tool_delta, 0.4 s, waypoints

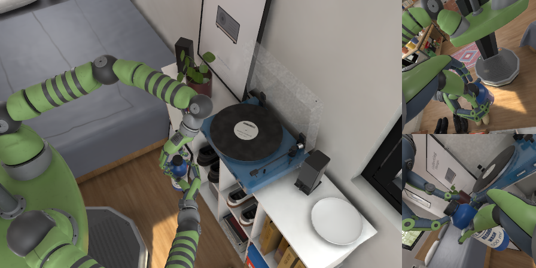R -129 1058 651, -62 9 78, 78 0 63, 61, tips 15 5 148, 22 80 145, 5 82 145. L -112 992 651, 2 100 6, 78 -5 62, 56, tips 15 -5 146, 23 -76 144, 6 -76 144. Camera 1158, -2 79 61, 100 3 0

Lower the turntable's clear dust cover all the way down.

R501500500500500500486t502523501i499478495m501489497 L501504471500499498543t501522498i500477500m500477500
